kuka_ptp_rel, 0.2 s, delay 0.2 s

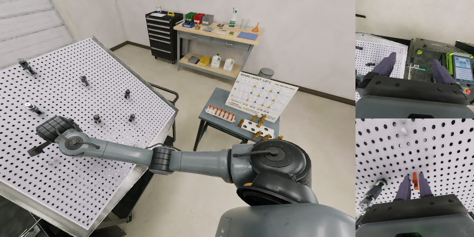R joints 54 -12 -23 64 26 -89 88, 734 -43 1116, 51 1 -86, 86 2 51, 24. L joints -11 146 40 115 -75 55 149, 384 261 1338, 0 0 -100, 0 100 0, 94. Torso joints 485. Base. Head -60 52. Camera 198 -65 1611, 31 -53 -79, -86 -51 0

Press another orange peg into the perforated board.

R: PTP_REL {A1 0.28, A2 0.93, A3 1.41, A4 3.12, A5 -0.08, A6 -2.58, A7 -1.34}
L: PTP_REL {A1 -0.03, A2 0.00, A3 0.03, A4 0.00, A5 0.03, A6 -0.01, A7 0.05}
